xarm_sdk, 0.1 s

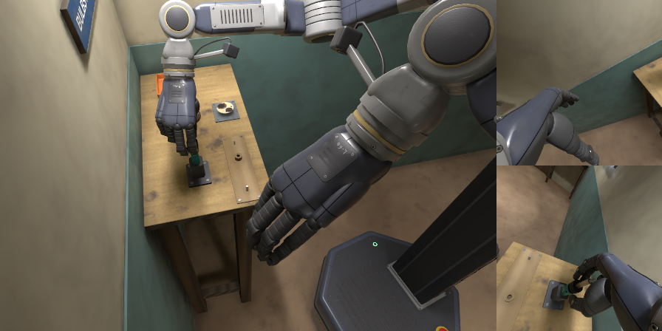R 545 -374 117, 0 0 -100, 47 88 -1, 28, tips 15 25 124, 24 68 125, 6 68 125, -10 40 66, -22 40 59. L 492 -50 274, 0 0 -100, -100 0 0, 96, tips 15 12 123, 21 -106 124, 4 -106 125, -13 -107 122, -28 -104 102. Base. Camera 628 101 619, -26 -57 -78, -91 42 0
right.set_servo_cartesian([545.2, -374.1, 116.7, -179.7, 0.0, 152.2])
right.set_gripper_position(248)
right.move_thumb(14.6, 25.0, 124.0)
right.move_index(24.0, 68.0, 125.1)
right.move_middle(5.8, 68.1, 125.2)
right.move_ring(-9.6, 40.5, 65.7)
right.move_little(-21.7, 39.7, 58.9)
left.set_servo_cartesian([491.7, -50.5, 273.7, 179.9, 0.1, -90.0])
left.set_gripper_position(850)
left.move_thumb(15.0, 12.0, 123.1)
left.move_index(21.1, -105.7, 124.2)
left.move_middle(4.0, -106.2, 125.3)
left.move_ring(-12.5, -106.9, 121.5)
left.move_little(-28.1, -104.4, 102.2)
base.move(0.0, 0.0, 0.0)

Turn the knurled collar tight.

right.set_servo_cartesian([545.3, -373.0, 117.2, -180.1, -0.1, 175.7])
right.set_gripper_position(246)
right.move_thumb(14.8, 24.8, 124.0)
right.move_index(24.0, 68.1, 125.1)
right.move_middle(5.7, 68.1, 125.1)
right.move_little(-20.7, 38.7, 59.8)
left.set_servo_cartesian([491.9, -50.4, 273.8, 179.9, 0.1, -90.0])
base.move(0.1, 0.1, 0.0)
